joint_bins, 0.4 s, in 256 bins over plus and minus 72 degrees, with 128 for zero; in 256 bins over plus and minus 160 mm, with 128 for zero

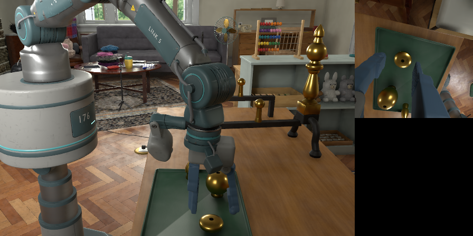R joints 30 67 59 -2 56 -129, 644 -359 57, -5 -1 -100, -98 -19 5, 63. Torso joints 247. Base. Camera 765 -894 439, -28 90 -34, 96 29 0

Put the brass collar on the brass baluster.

128 132 127 128 126 128 179 128 128 128 128
